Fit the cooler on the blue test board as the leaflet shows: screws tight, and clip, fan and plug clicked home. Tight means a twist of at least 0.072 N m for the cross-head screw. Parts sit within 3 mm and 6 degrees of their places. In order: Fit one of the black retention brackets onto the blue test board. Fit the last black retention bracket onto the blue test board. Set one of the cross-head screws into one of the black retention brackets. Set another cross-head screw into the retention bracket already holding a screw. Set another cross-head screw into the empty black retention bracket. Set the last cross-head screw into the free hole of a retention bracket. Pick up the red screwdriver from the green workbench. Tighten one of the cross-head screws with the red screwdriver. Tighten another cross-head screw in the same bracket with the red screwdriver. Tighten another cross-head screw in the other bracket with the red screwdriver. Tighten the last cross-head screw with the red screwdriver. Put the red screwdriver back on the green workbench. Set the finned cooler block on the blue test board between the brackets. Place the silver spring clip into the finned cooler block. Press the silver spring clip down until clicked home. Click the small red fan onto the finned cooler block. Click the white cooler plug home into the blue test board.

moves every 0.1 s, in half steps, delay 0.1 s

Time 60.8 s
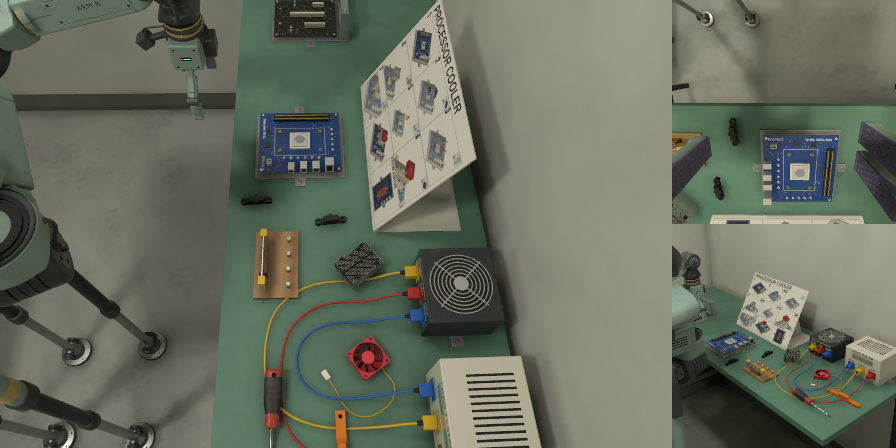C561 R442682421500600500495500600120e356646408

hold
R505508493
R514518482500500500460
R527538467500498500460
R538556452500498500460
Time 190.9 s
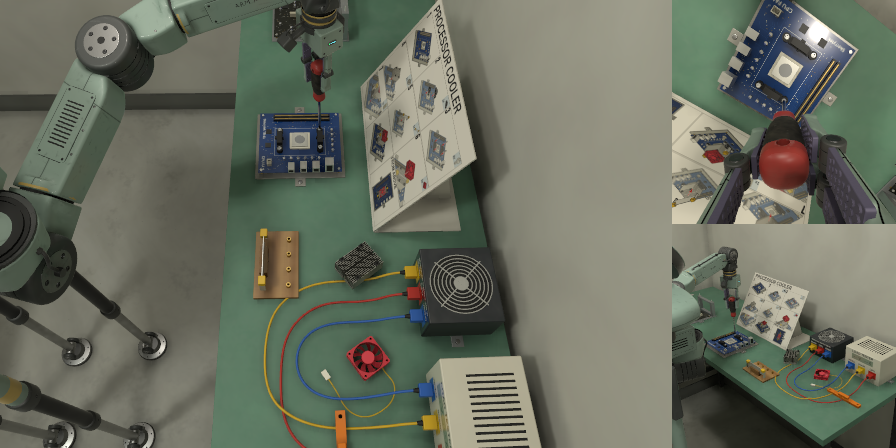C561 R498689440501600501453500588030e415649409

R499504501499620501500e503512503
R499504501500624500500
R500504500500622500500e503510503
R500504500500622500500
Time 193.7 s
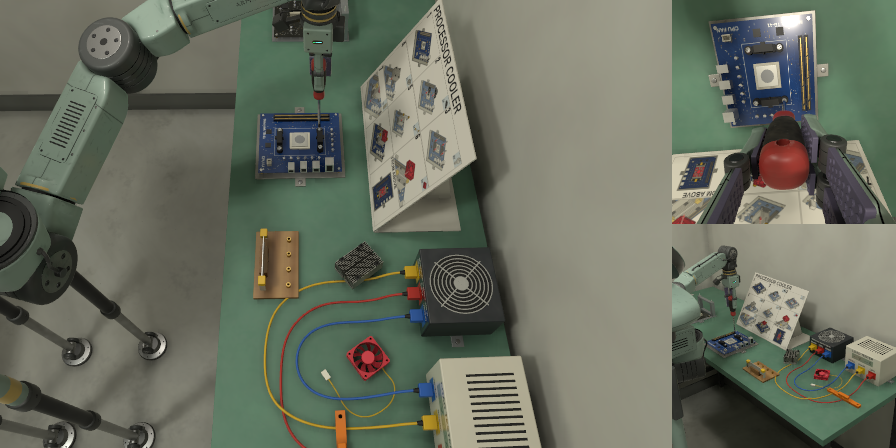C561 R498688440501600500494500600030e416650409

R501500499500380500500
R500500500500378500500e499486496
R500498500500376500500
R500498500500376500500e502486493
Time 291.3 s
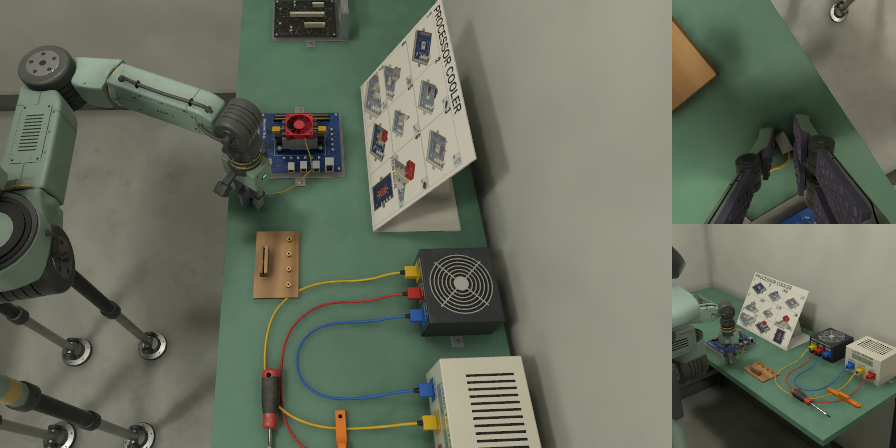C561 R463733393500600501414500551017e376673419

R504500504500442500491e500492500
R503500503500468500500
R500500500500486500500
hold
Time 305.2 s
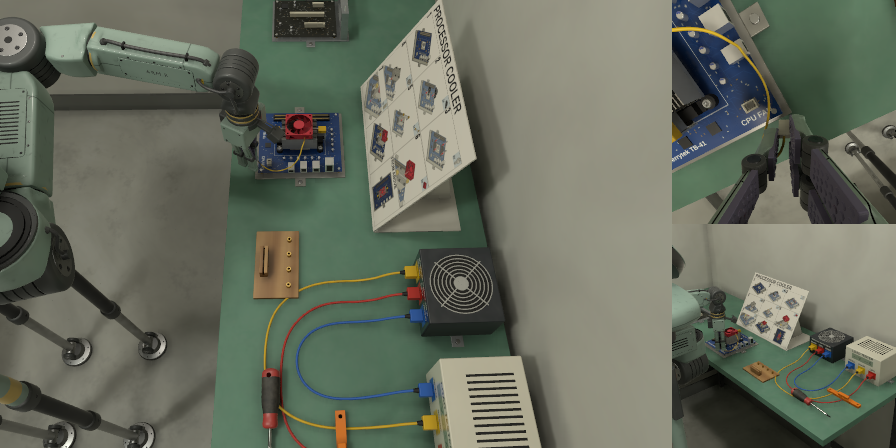C561 R461721412497600502449500414009e372656415

R508496503515600513500e524490500
R508496503517602509500e510494499
R510496505518604508500e497498500
R510498505520602504500e485502498
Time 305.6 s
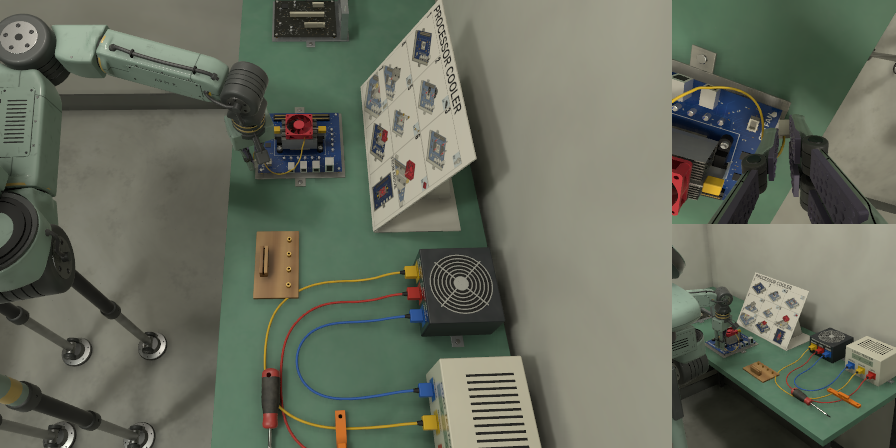C561 R463721412495598517405500469009e377654415

R511502503520600501500e469508499
R511504503519602497500e451516496
R510504502516602494500e438524494
R510504502516602491500e425536492
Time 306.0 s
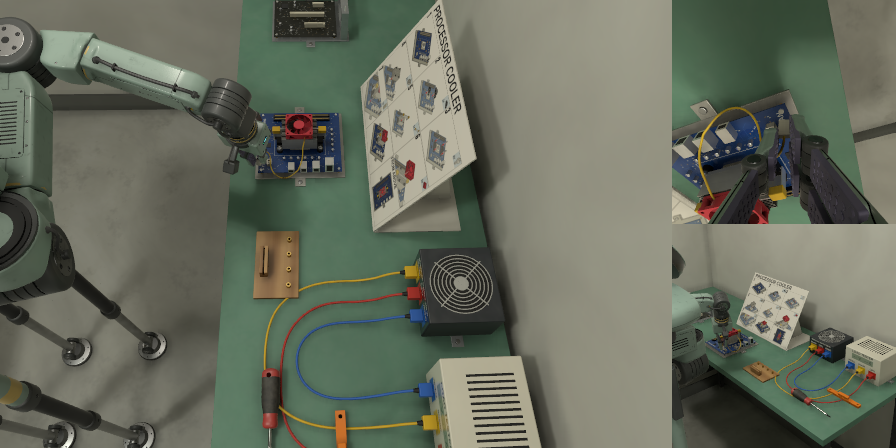C561 R465721413513595529408500540009e371656415

R511504501515604487500e417550489
R511506501511602485500e417564486
R510506499509598483500e429568484
R508504500506580486500
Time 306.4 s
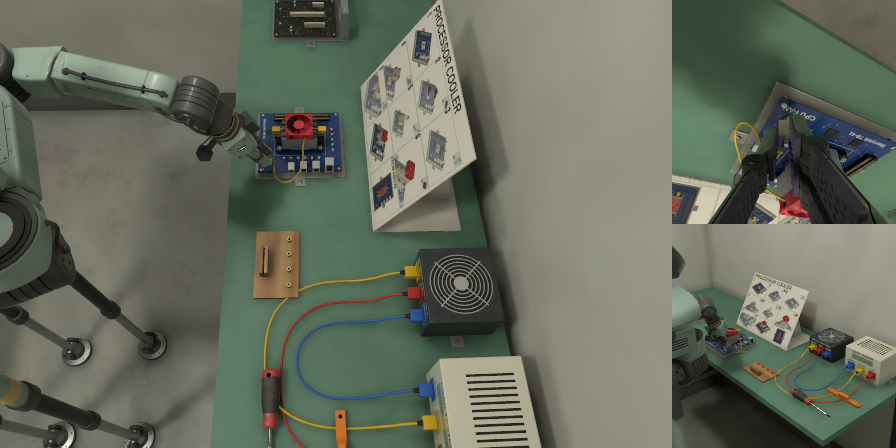C561 R467722413540590518459500591009e355665413

R506504500503560489500
R503502500502534493500
hold
R500500500500502500500
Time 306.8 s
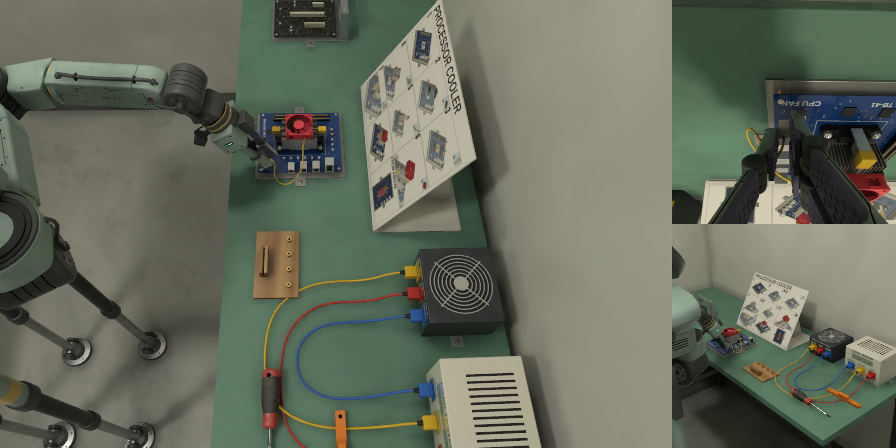C561 R469722413550586504494499600009e348676411

hold
hold
R500500508500504500500
R502500517500508500500
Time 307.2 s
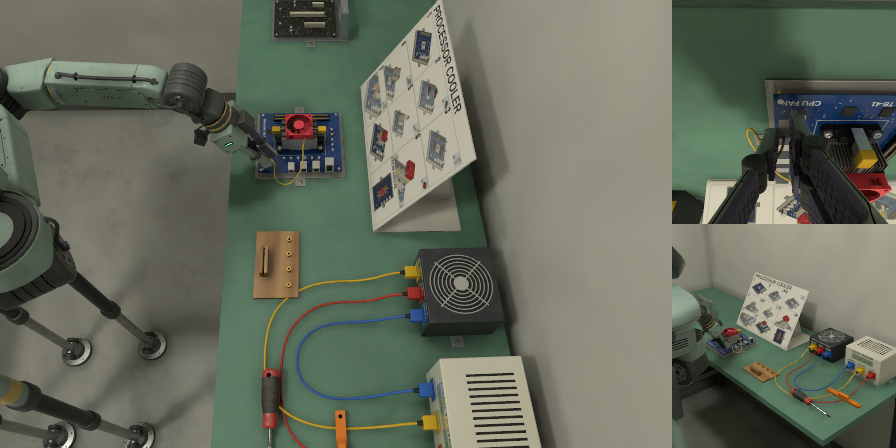C561 R469723413550587503495499600009e348676411

R502502520499510501500
R502506514500508503500
R500510508
R500514503
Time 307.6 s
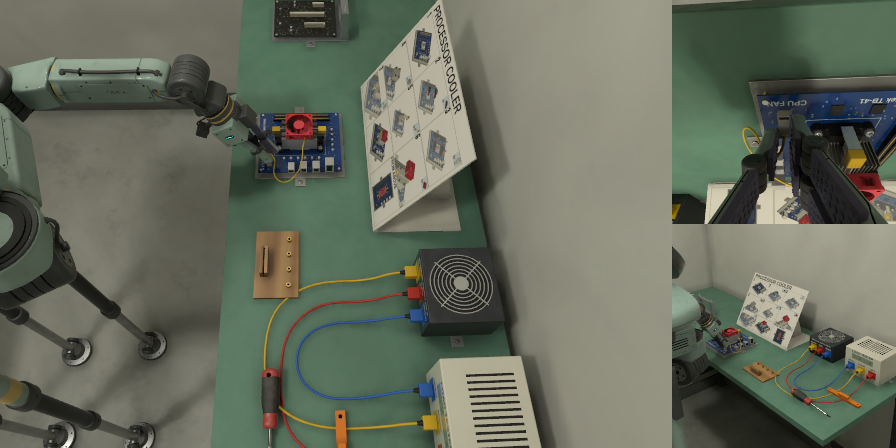C561 R469723417549587500501499600009e349678411

R500510500e500500500
hold
hold
hold
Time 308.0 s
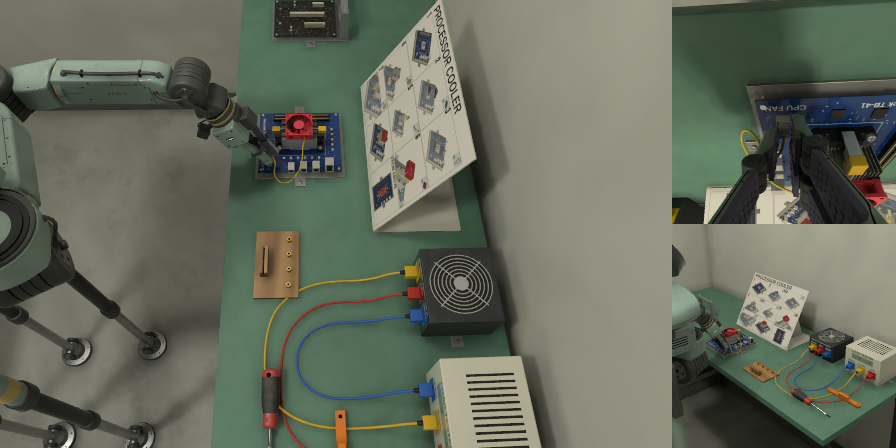C561 R469725417549587500501499600009e349678411

R503506500500500500495
R503510500
R503516500
R506520500
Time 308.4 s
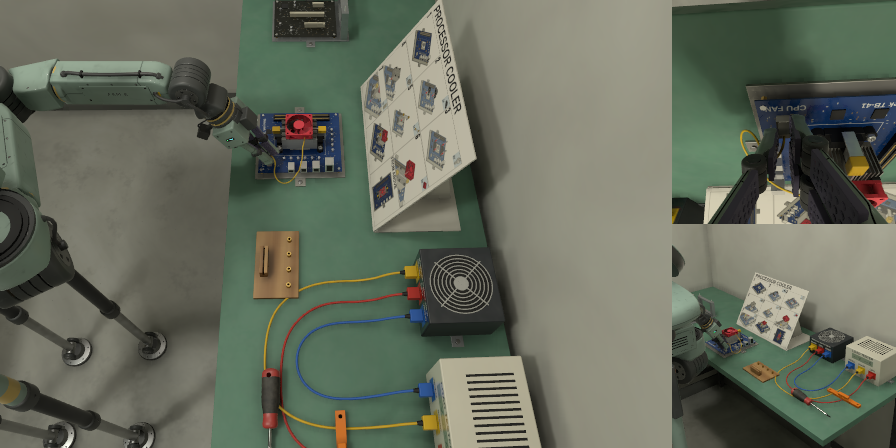C561 R469725417549587500501499600009e349678411

hold
hold
hold
hold
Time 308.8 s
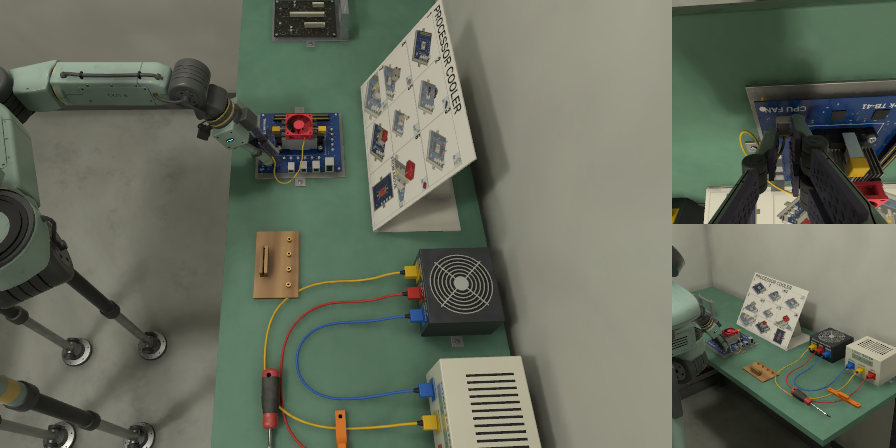C561 R469725417550587500501499600009e349679411

R503508500
R500498500
R500496500
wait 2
R500500500
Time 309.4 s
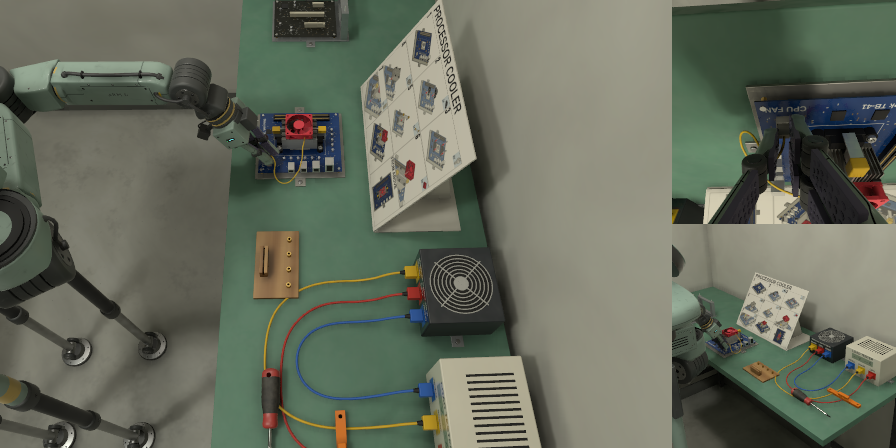C561 R469725417549587500501499600009e349679411

hold
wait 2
R500500500500500500510
hold
hold
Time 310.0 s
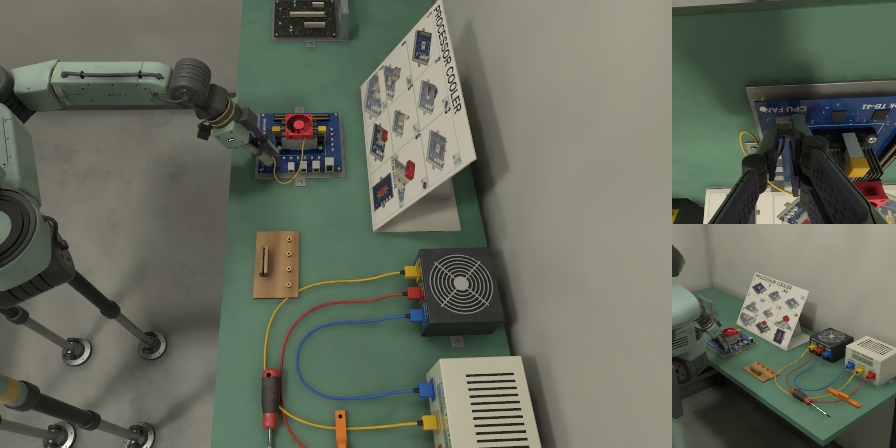C561 R469725417549587500501499600009e349679411

hold
hold
hold
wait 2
R494478500
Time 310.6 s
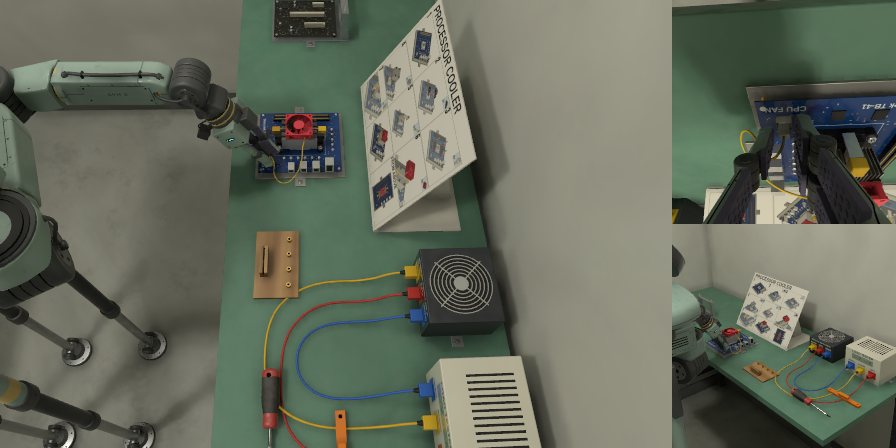C561 R469725417549587500501499600019e349679411

R487452498500500503540
R476420492499500514540e507434499
R467402484499500531540e528396501
R460392477499500552538e565366503
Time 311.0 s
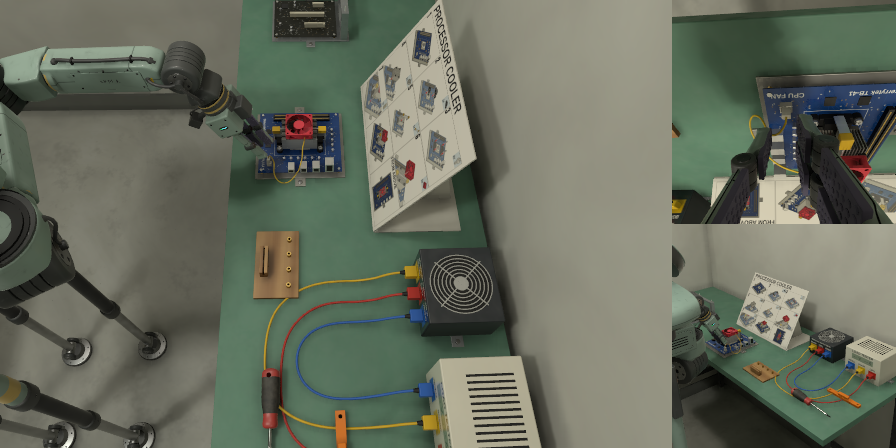C561 R465714416543590500501500600025e348673411

R460398471500500565500e593360499
R470420473500500557500e587394494
R480444481501500540500e567442496
R488472490500502521500e537482502
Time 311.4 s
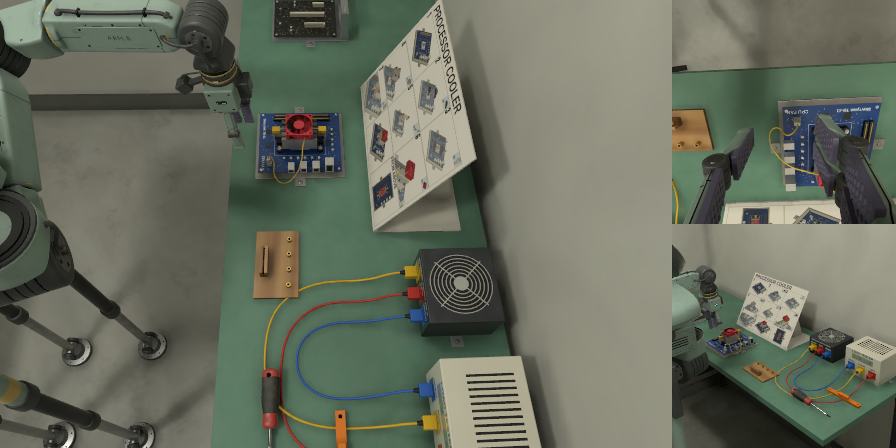C561 R458695411507600500501500600059e363647411

R494490497
R500500500500500503500
hold
R500500500
